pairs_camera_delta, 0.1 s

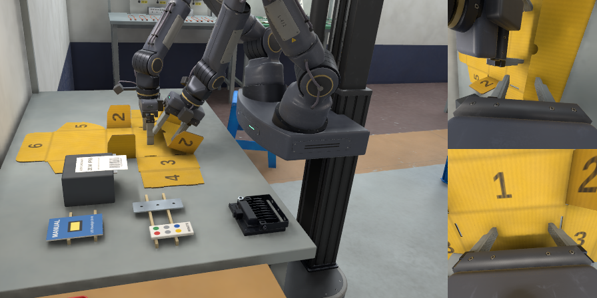R -238 -49 1305, -7 91 41, -27 -41 87, 110. L -170 -45 1215, -59 73 35, 77 39 51, 54. Base. Camera 523, 6 -91 -41

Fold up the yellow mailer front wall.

R: position x=+2 y=+8 z=+5 rotation rx=-0.1 ry=+0.1 rz=-0.5 grip=+1 | L: position x=-2 y=+10 z=+2 rotation rx=-0.5 ry=-0.2 rz=+0.3 grip=+1 | base forward=+0 left=+0 turn_left=+0.0
